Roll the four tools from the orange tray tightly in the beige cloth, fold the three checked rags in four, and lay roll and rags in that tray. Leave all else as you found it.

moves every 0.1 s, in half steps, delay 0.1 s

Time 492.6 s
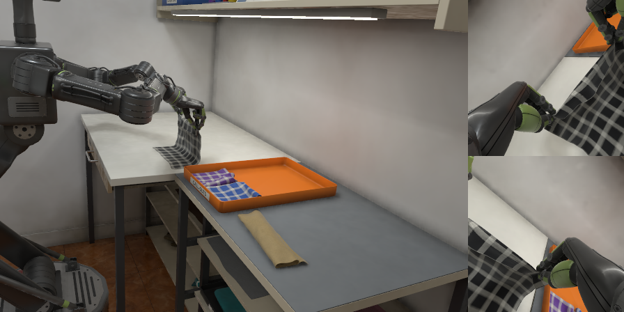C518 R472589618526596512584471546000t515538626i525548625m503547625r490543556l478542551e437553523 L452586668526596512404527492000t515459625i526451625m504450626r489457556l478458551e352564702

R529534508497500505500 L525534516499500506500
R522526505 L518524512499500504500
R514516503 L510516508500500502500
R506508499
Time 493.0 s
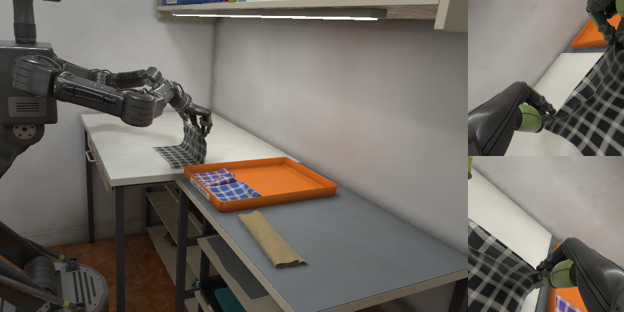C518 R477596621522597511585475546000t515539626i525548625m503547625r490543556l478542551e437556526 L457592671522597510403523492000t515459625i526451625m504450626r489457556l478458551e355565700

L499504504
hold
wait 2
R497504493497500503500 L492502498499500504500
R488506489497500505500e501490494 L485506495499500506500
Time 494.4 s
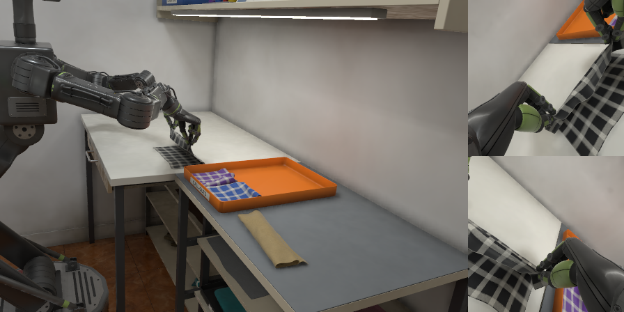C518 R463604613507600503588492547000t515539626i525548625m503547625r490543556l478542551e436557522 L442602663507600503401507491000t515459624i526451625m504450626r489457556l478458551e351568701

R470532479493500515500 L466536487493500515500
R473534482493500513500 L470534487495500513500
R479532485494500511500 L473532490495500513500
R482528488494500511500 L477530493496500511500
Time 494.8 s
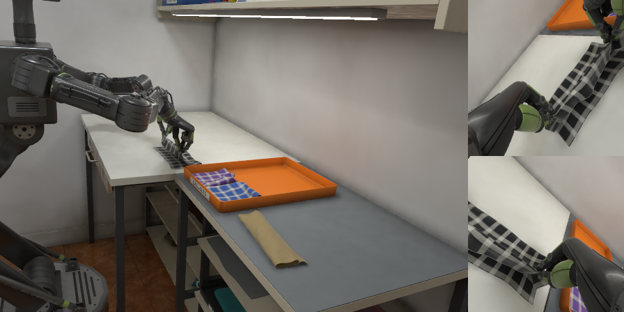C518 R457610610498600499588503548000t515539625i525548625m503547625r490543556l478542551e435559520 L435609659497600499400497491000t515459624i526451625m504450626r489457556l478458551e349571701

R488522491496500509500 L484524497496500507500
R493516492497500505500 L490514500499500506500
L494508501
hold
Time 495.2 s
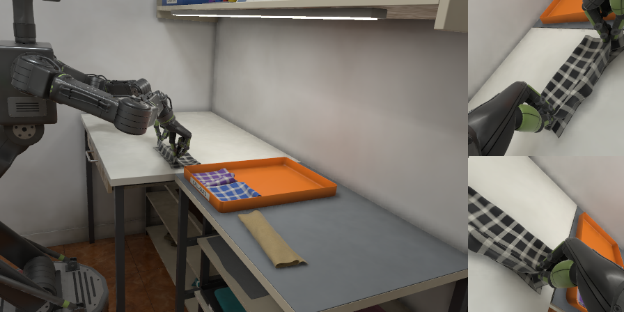C518 R454614608492600496588508547000t515539625i525548625m503547625r490543556l478542551e435560520 L432613658492600496401492491000t515459624i526451625m504450626r489457556l478458551e349572701

Lt502479491
hold
L499498504500500500500
R506492499500500498500 L505492505500500498500
R514482503 L510482508
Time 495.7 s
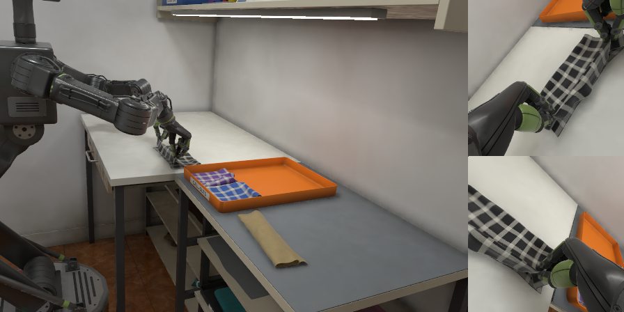C518 R454614608492600496588508547000t515539625i525548625m503547625r490543556l478542551e435560520 L432613658492600496401492491000t515459624i526451625m504450626r489457556l478458551e349572701

R523468507501500496500 L520468512503500497500
R530458511501500494500e508476510 L529456517503500495500
R536454514504500491500 L537454520504500493500
R540454515504500491500 L538456523506500491500
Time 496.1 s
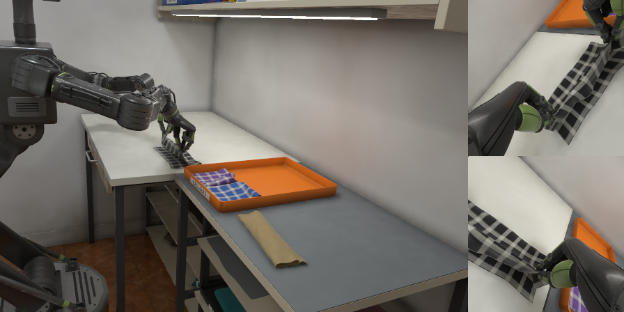C518 R459607611496600498588505547000t515539625i525548625m503547625r490543556l478542551e436557522 L438606660496600497401495491000t515459624i526451625m504450626r489457556l478458551e351569701

R543456518504500491500 L542458523506500489500
R547462518504500489500 L544464524506500489500
R549474519504500491500 L546476524504500491500
R550488517501500494500 L548488525503500495500
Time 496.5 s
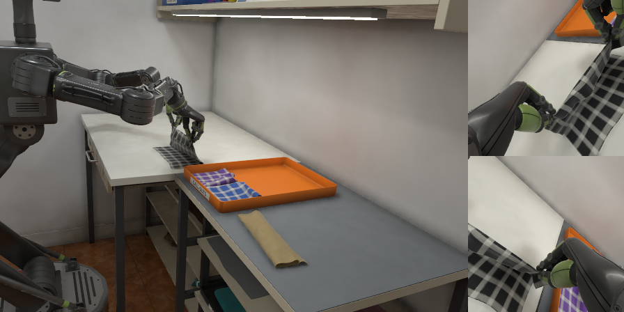C518 R468599615503600501588497547000t515539625i525548625m503547625r490543556l478542551e437554525 L447598665503600501400503491000t515459624i526451625m504450626r489457556l478458551e355566699

R549500519 L546500524
R546508516 L542508523
R528508510500500500500 L527510516500500502500
R512508501497500503500 L509510508499500504500
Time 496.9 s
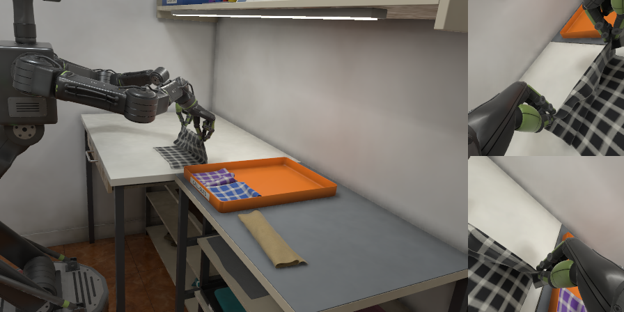C518 R478600620504600502588496547000t515539625i525548625m503547625r490543556l478542551e438554531 L457598669503600501400503491000t515459624i526451625m504450626r489457556l478458551e361564696

R493510492496500507500e500496500 L488510499496500507500
R479514485496500509500 L475514493496500511500
R471518482494500511500 L467518491495500513500e495498505
R469524481493500515500 L466524488495500513500
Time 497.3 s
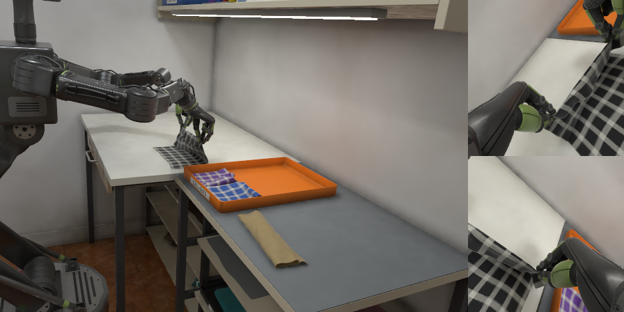C518 R475602619498600499588502547000t515539625i525548625m503547625r490543556l478542551e438554531 L454601668498600499400497491000t515459624i526451625m504450626r489457556l478458551e361565696

R469528483492500517500 L466526488493500515500
R471530482492500517500 L468530489492500517500
R473532482493500515500 L470532489492500517500
R475532482493500515500 L470532489494500517500
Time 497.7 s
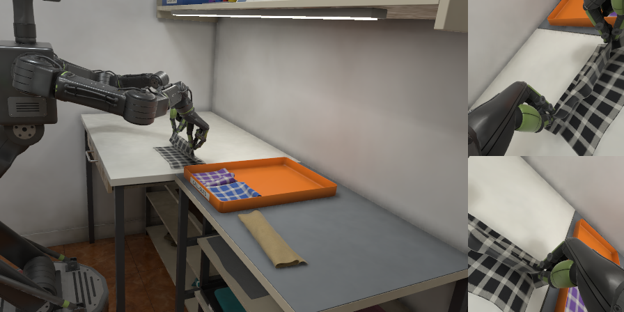C518 R467608615486599494587516547000t515539625i525548625m503547625r490543556l478542551e437556530 L446607664486599493401485491000t515459624i526451625m504450626r489457556l478458551e359566696

R475532484492500517500 L469532491494500517500
R477532485493500515500 L473530492493500515500
R481530486493500513500 L477530493493500513500
R482526488493500513500 L479528493495500513500
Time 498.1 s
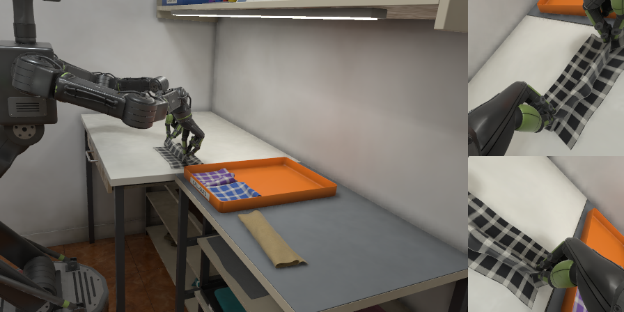C518 R462615612475596489585527546000t515539625i525548625m503547625r490543556l478542551e437559530 L440613662475596488404474492000t515458624i526451625m504450626r489457556l478458551e359569696

R488520489494500509500 L484520497498500510500
R491514492497500505500 L490512500499500506500
L494506501
L496504501
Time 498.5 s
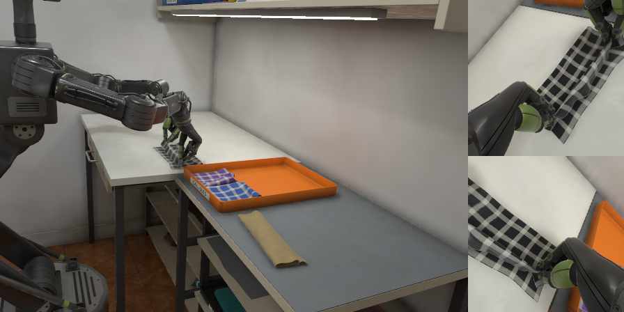C518 R459618611471595486583532545000t515539625i525548625m503547625r490543556l478542551e436560530 L438616661471595486405470493000t515458624i526451625m504450626r489457556l478458551e359570695

hold
hold
R508494500500500498500 L503494505500500498500
R516484501501500496500 L510484508503500497500
R523472505502498492500 L522470513504500493500
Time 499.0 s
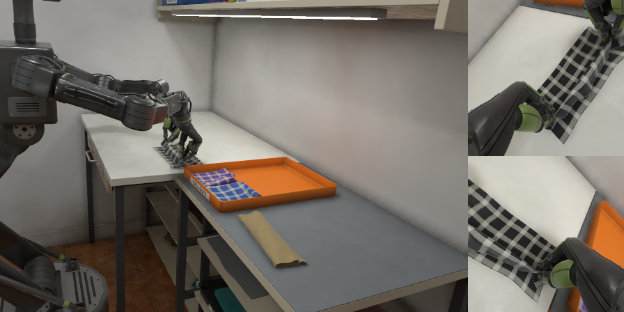C518 R460617612471595487584531545000t515539625i525548625m503547625r490543556l478542551e436560530 L439615661472595486405471493000t515458624i526451625m504450626r489457556l478458551e359570695

R531464509504500489500e505478505 L530462515504500491500
R536462512504500489500 L533460517506500489500
R540466513504500489500 L535464520506500489500
R540472515504500489500 L537470520506500489500
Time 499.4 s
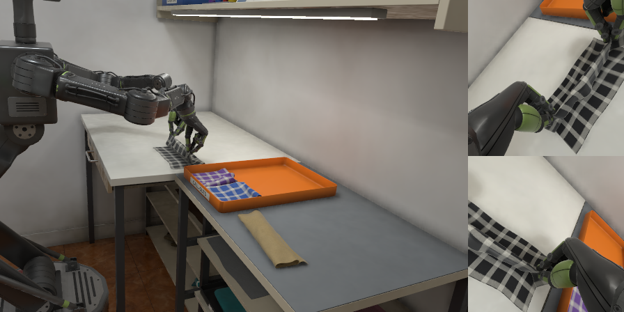C518 R467610614478597489585524546000t515539625i525548625m503547625r490543556l478542551e437556532 L446608664478597490403477492000t515458624i526451625m504450626r489457556l478458551e361566695

R540478515504500489500 L535476520504500491500
R534488512 L529484518503500495500
R527498508 L519494514
R512508501500500502500 L505506505500502502500
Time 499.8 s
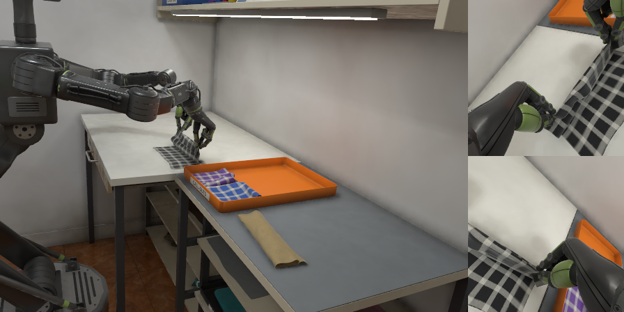C518 R475607618483598492587518547000t515539625i525548625m503547625r490543556l478542551e438554536 L453604667483598492402482491000t515458624i526451625m504450626r489457556l478458551e365563692

R495514493497500505500 L490516500497500505500
R483522486496500509500 L477522493496500507500
R475526484496500509500 L469524491496500509500
R473526482496500509500 L468528489496500511500
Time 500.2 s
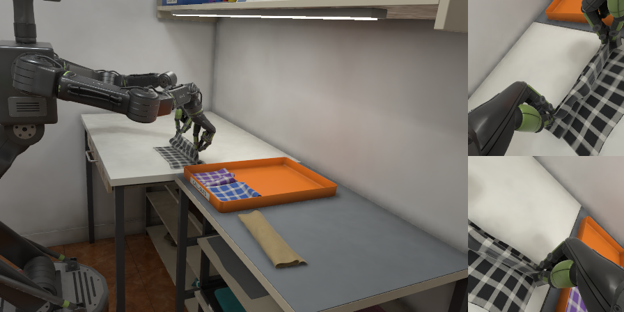C518 R472611617478597490585524546000t515539625i525548625m503547625r490543556l478542551e437556536 L449608666478597489403477492000t515458624i526451625m504450626r489457556l478458551e364565693

R475524482494500509500 L470528489496500509500
R479524485494500507500 L473526492498500508500e493506505
R480524488496500507500 L475526493498500508500
R486518489 L480520496497500505500
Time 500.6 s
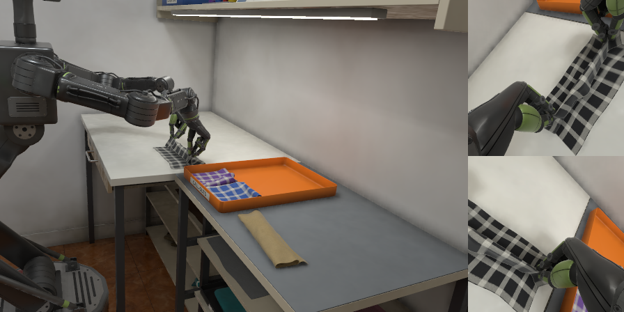C518 R466615614472595487584531545000t515539625i525548625m503547625r490543556l478542551e437558535 L444613663473595487404471493000t515458624i526451625m504450626r489457556l478458551e362567694

R492512490497500503500 L484514497497500505500
R495506493 L492506500
hold
hold
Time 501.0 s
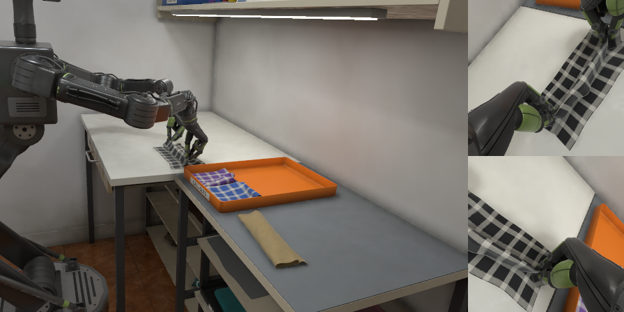C518 R465617614471595486583532545000t515539625i525548625m503547625r490543556l478542551e437559534 L442615662470594485405469493000t515458624i526451625m504450626r489457556l478458551e361568694

hold
R507492497500500498500 L501492504502500498500
R512482501503500495500e504484501 L509480508503500495500
R518468504504500491500e504478499 L520466512506500491500
R525460506505500487500e504482501 L527456516507500487500
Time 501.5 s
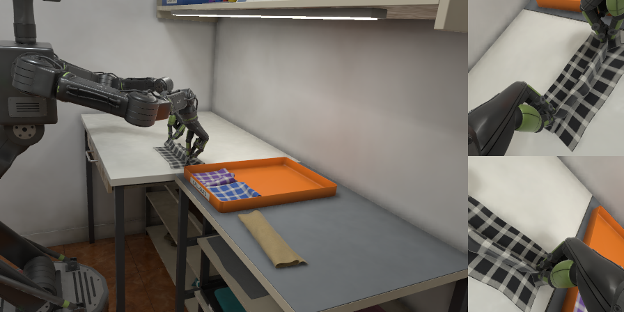C518 R466614614473595487584530545000t515539625i525548625m503547625r490543556l478542551e437558534 L444612663473595487404472493000t515458624i526451625m504450626r489457556l478458551e362567694

R533456509507500485500 L533452519508502483500
R538456512508500481500 L537454520508502481500
R542460515509500479500 L540458523511500480500
R544464516509500479500 L542464523511500480500
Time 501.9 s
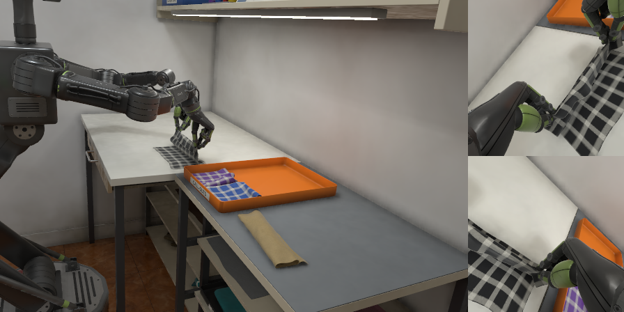C518 R473606618485599492587517547000t515539625i525548625m503547625r490543556l478542551e438554535 L452603667484598492402484492000t515458624i526451625m504450626r489457556l478458551e364564694

R544474516509498479500 L542476523510500482500
R546486516508498481500 L542486523508500483500
R546498516507500485500 L542496523507500485500
R542504515505500487500 L538502523507500487500
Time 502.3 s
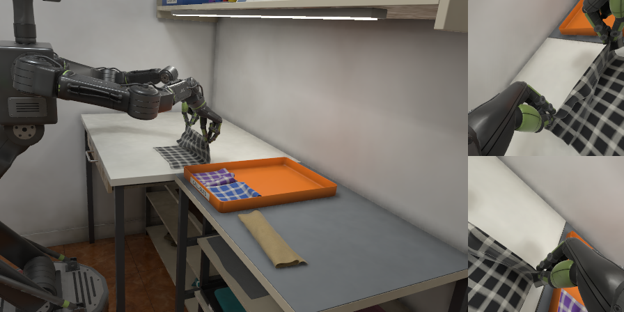C518 R483601622498600499588503548000t515539625i525548625m503547625r490543556l478542551e438553536 L462598671497600498400497491000t515458624i526451625m504450626r489457556l478458551e366562693

R533506509502500490500 L529506518504500491500
R522506505501500494500 L518506512503500495500
L507504508
hold
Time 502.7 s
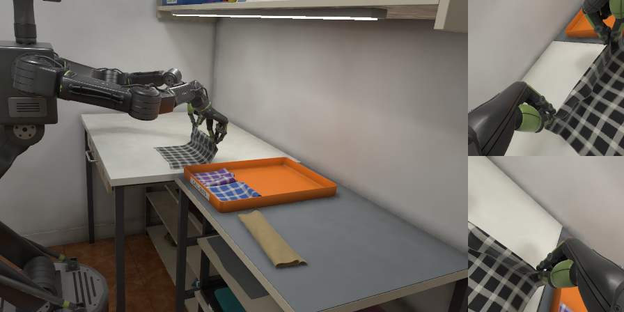C518 R489603625503600501588497548000t515539625i525548625m503547625r490543556l478542551e438554540 L467599674502600501400502491000t515458624i526451625m504450626r489457556l478458551e368562690

R503500495 L499500504
hold
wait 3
R495502493 L492502500
R490506490499500504500 L484506497499500504500
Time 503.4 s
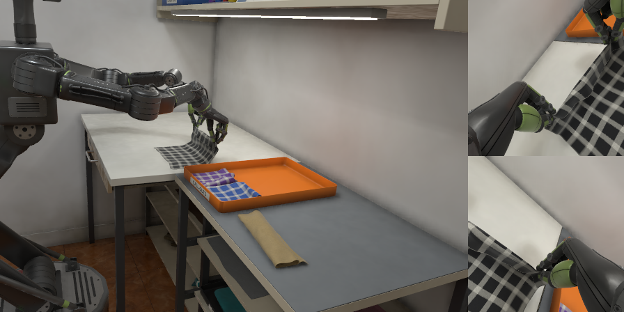C518 R489603625503600501588497548000t515539625i525548625m503547625r490543556l478542551e438554540 L468599674503600501400503491000t515458624i526451625m504450626r489457556l478458551e368562690

R481508486496500507500 L475510494496500507500
R473510482494500511500 L469512491496500511500
R467510481493500515500e501494494 L464512488495500515500
R466512478492502517500 L462512486492500517500
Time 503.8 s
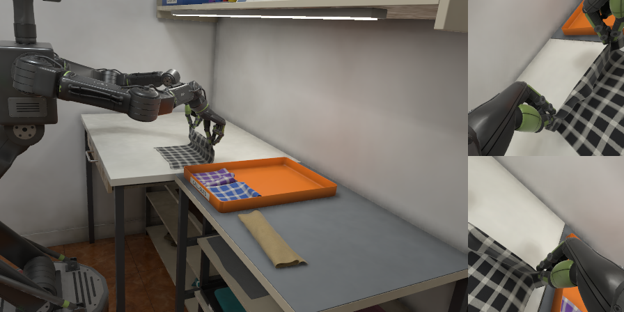C518 R484604623497600499588503548000t515539625i525548625m503547625r490543556l478542551e438554538 L463601672497600498400497491000t515458624i526451625m504450626r489457556l478458551e367563691

R466514478492502517500 L462514486492500517500
R467520481492500517500 L462518488492500517500e497500503
R469522481492500517500 L464522488494500517500
R471522482491500514500 L466524488495500515500
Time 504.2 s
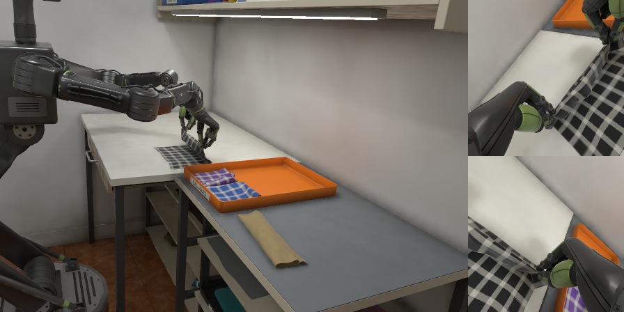C518 R477607619486599494587515547000t515539625i525548625m503547625r490543556l478542551e438554537 L455604668487599493401486492000t515458624i526451625m504450626r489457556l478458551e365564692

R473524482493500513500 L468526489493500515500
R475526482493500513500 L467526491493498513500
R477526485494500511500 L469526491496500511500
R477524485496500509500 L472526490498500510500
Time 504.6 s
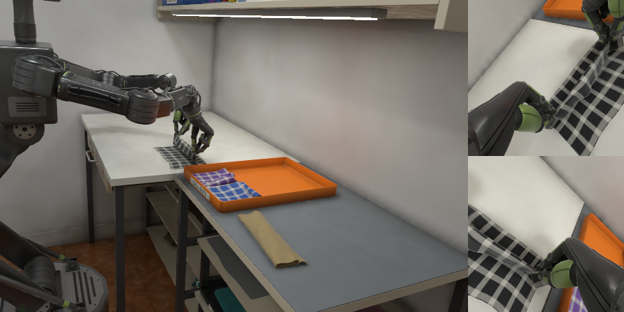C518 R471612616477597489585526546000t515539625i525548625m503547625r490543556l478542551e437556536 L449609665477597488403476492000t515458624i526451625m504450626r489457556l478458551e364566693

R481522486496500507500 L475524493498500508500
R485518486497500505500 L477522493497500505500
R490514492 L482516496
R493510492 L488510499500500502500
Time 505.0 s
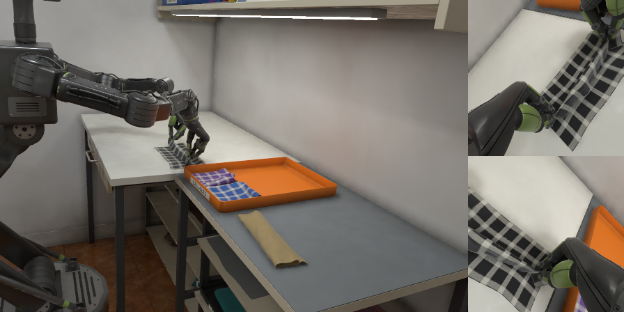C518 R466616614471595487583532545000t515539625i525548625m503547625r490543556l478542551e437558535 L443614663472595486405470493000t515458624i526451625m504450626r489457556l478458551e362568693

R497506493
hold
L497502503
hold
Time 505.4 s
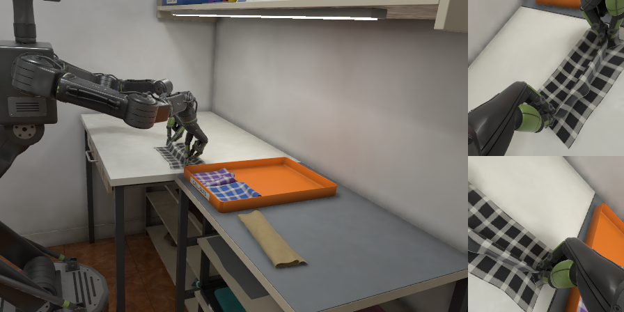C518 R465617614471595486583532545000t515539625i525548625m503547625r490543556l478542551e437559534 L442615662471595486405470493000t515458624i526451625m504450626r489457556l478458551e361569693

hold
R497502493500500502500 L494502501500500502500
R491504492 L488504497
R488506489 L482508496
R485508486 L478510495
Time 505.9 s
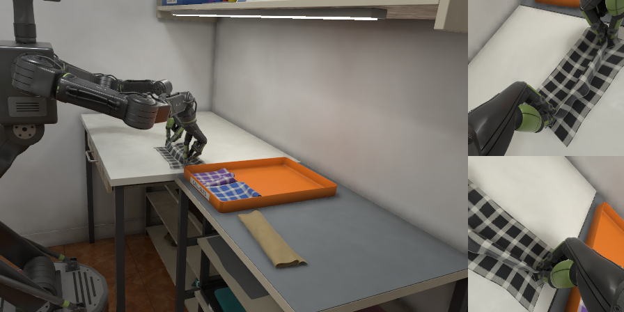C518 R464618613470594486583533545000t515539625i525548625m503547625r490543556l478542551e437559534 L441616661470594486405469493000t515458624i526451625m504450626r489457556l478458551e361569694

R485512486501500494500 L477514493503500495500
R486516489503500488500 L478516495506500489500
R488516489506500481500 L482518496508500481500
R490512492511498476500 L486516497511500476500
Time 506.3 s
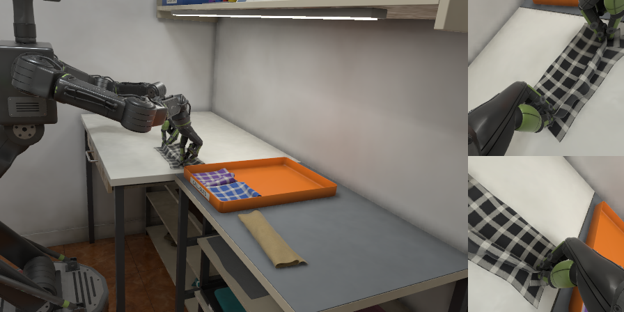C518 R460620611478597489585524546000t515539625i525548625m503547625r490543556l478542551e436561529 L437619660478597489403477492000t515458624i526451625m504450626r489457556l478458551e355573696

R491512492512498474500e493510468 L488514497514500474500
R495512493511500476500e493508474 L490510500511500476500
R499508494509500479500 L494506501508500481500
R499504496505500485500 L496506501507500487500
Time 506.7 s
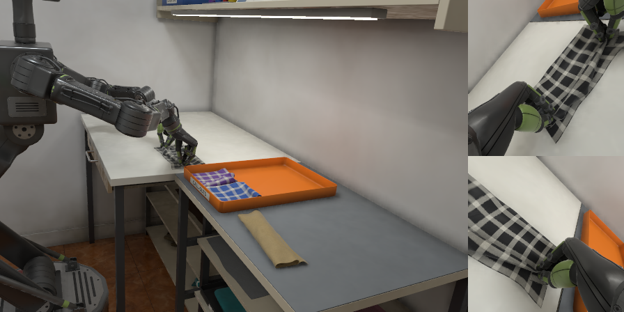C518 R460622611495600498588505547000t515539625i525548625m503547625r490543556l478542551e434563523 L436621659495600497401495491000t515458624i526451625m504450626r489457556l478458551e348576699

L497504503506500493500
hold
hold
Rt500507496
Rt499495499
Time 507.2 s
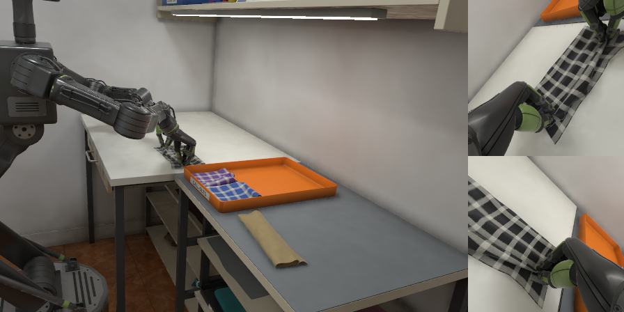C518 R460622611498600499588502547000t515539625i525548625m503547625r490543556l478542551e434564522 L436621659498600499400498491000t515458624i526451625m504450626r489457556l478458551e348577699

Rt498492500
Rt497488501
R501502496t496487500
Rt496488500 L498502502
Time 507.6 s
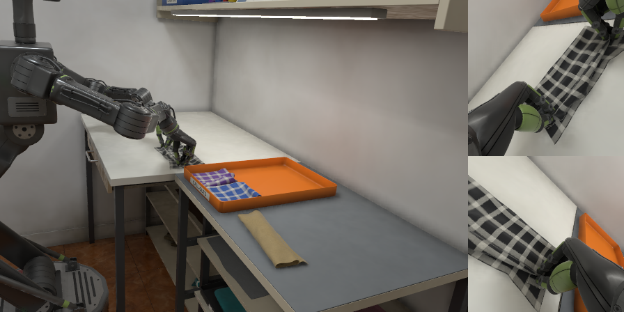C518 R460622611498600499588502547000t515525626i521540622m505539621r490543556l478542551e434564522 L436621660498600499400498490000t515458624i526451625m504450626r489457556l478458551e347576699

Rt496489499
Rt497488499
Rt498489499
hold
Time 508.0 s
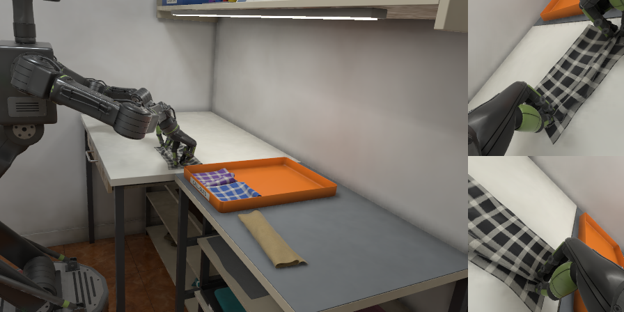C518 R460622610498600499588502547011t511512625i520538621m505537620r490543556l478542551e434564522 L436621660498600500400498490000t515458624i526451625m504450626r489457556l478458551e347576699

hold
hold
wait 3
R500498502
hold
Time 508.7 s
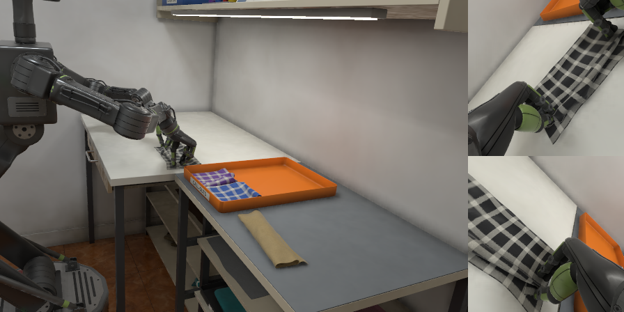C518 R460623611498600499588502547016t510507625i520538621m505537620r490543556l478542551e434564522 L436621660498600500400498491000t515458624i526451625m504450626r489457556l478458551e347576699

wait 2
Lt500506500
Lt499508500
Lt499509501
R498498500500500498500 Lt498511501
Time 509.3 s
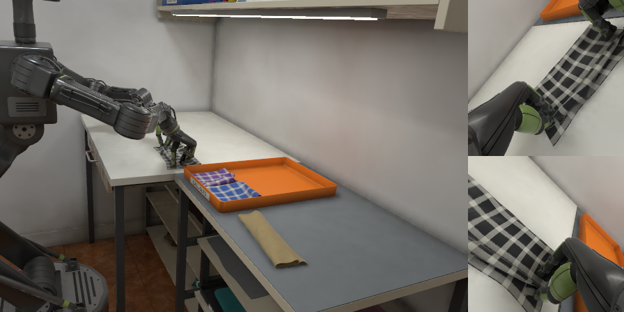C518 R460623611498600499588502547016t510506625i520538621m505537620r490543556l478542551e434564522 L436622660498600500400498491000t514466625i524455624m505455624r489457556l478458551e347577699

Lt498511500
R498498498 Lt498510500
Lt498511500
Lt498512499
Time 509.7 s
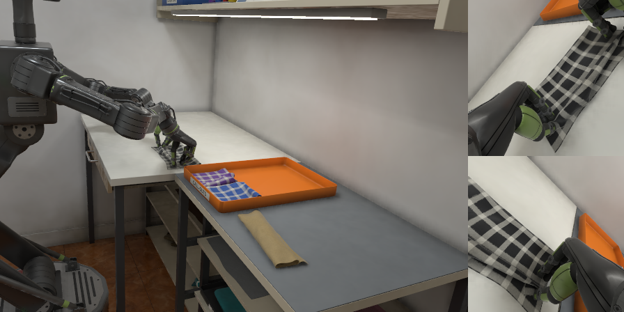C518 R460623611499600499588502547016t510506625i520538621m505537620r490543556l478542551e434564522 L436622660498600500400498491002t512478625i521461621m505460620r489457556l478458551e347577699

hold
hold
hold
hold
